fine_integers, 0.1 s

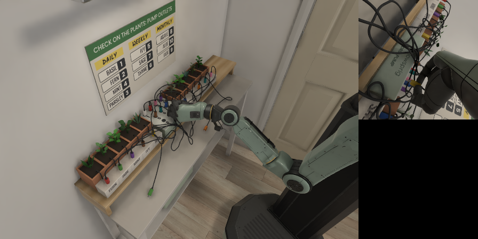R 320 -599 189, -2 -98 -17, 100 -3 5, 0, tips 23 42 129, 24 67 132, 8 54 75, -14 52 66. Base. Camera 733 49 884, -39 -57 -72, -83 56 0
32003,-59906,18882,13801,12831,-11034,0,2273,4172,12909,2447,6684,13156,798,5406,7512,-1422,5216,6647,0,0,0

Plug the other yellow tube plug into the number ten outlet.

31985,-60753,18770,13804,12846,-11022,22,2390,5107,12493,2622,5786,12654,796,5409,7503,-1426,5220,6696,0,4,-1
